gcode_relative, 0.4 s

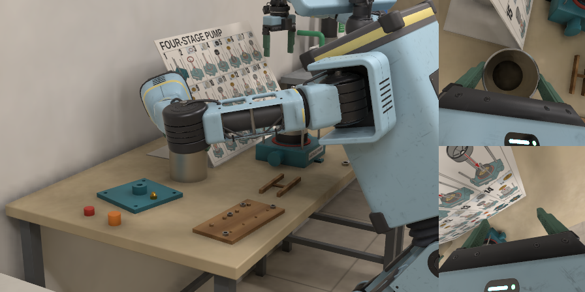R 554 -476 262, -1 0 -100, -35 -94 0, 101. L 544 115 96, 0 -53 -85, -100 0 0, 104. Base. Camera -400 1586 638, 48 -83 -30, -87 -50 0

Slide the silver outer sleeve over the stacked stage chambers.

T2 G91 G1 X0.1 Y0.1 Z11.5 A-0.1 B0.1 C0.1 S93.9
